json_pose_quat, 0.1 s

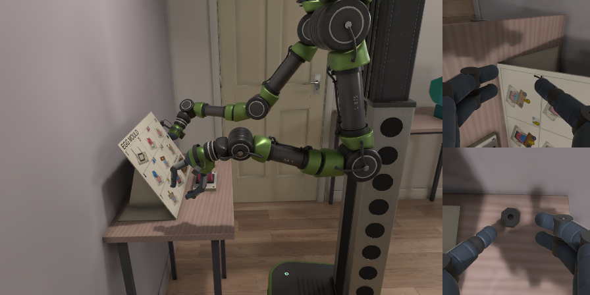R 759 -238 861, 63 4 -77, 21 -97 12, 41, tips 0 -30 145, 12 28 147, -12 28 147. L 508 267 929, 55 4 -83, 83 -3 55, 39, tips 0 29 146, 12 -27 147, -12 -27 147. Camera 243 1057 1362, 16 -92 -35, -99 -16 -4
{"right": {"position": [0.759, -0.238, 0.861], "rotation": [0.020, 0.934, 0.119, 0.335], "gripper": 0.041, "thumb": [0.000, -0.030, 0.145], "index": [0.012, 0.028, 0.147], "middle": [-0.012, 0.028, 0.147]}, "left": {"position": [0.508, 0.267, 0.929], "rotation": [0.188, 0.682, 0.672, 0.220], "gripper": 0.039, "thumb": [0.000, 0.029, 0.146], "index": [0.012, -0.027, 0.147], "middle": [-0.012, -0.027, 0.147]}}

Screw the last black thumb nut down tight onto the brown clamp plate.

{"right": {"position": [0.766, -0.227, 0.848], "rotation": [0.037, 0.929, 0.149, 0.338], "gripper": 0.040, "thumb": [0.000, -0.029, 0.146]}, "left": {"position": [0.508, 0.267, 0.928], "rotation": [0.188, 0.682, 0.672, 0.219], "index": [0.012, -0.028, 0.147], "middle": [-0.012, -0.028, 0.147]}}
